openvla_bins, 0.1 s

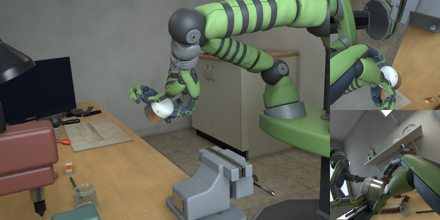R -30 -3 925, 8 35 -93, -75 -59 -29, 88, tips 15 -11 143, 23 92 144, 6 92 144. L -7 -14 873, -60 45 66, -79 -46 -41, 62, tips 15 -4 146, 23 -80 144, 5 -80 145. Camera 413, -7 -97 -24

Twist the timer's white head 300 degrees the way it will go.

128 130 123 128 128 128 190 128 128 128 128 128 128 128 128 128 128 128 128 128 128 128 101 128 128 128 128 128 128 128 128 128
